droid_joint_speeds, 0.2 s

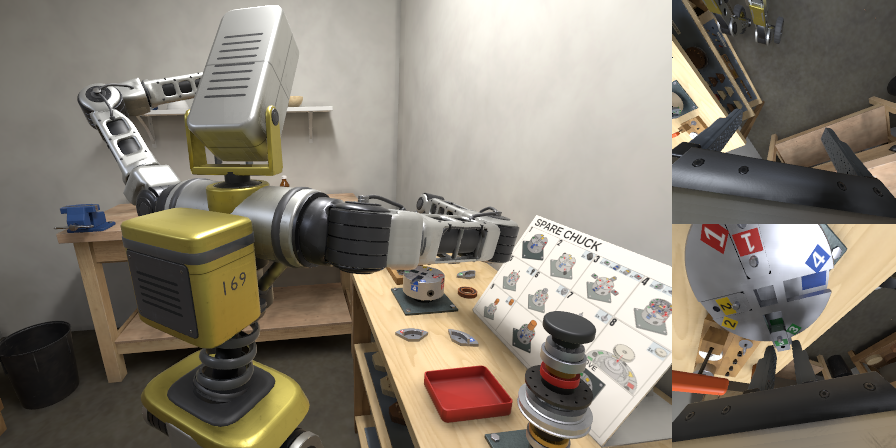R joints 76 33 -80 75 94 -72 -43, 545 -109 94, 5 39 -92, -99 13 0, 23. L joints -3 131 30 102 136 -101 29, 332 317 410, 0 0 -100, 0 100 0, 110. Torso joints 436. Base. Camera -374 -436 509, 82 49 -28, 51 -86 -3

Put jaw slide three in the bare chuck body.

[0.01, -0.01, -0.01, 0.00, -0.01, -0.01, 0.01, 0.71, -0.01, -0.02, -0.01, -0.02, -0.02, 0.00, -0.02, 0.00, 0.000, 0.000, 0.000, 0.00]
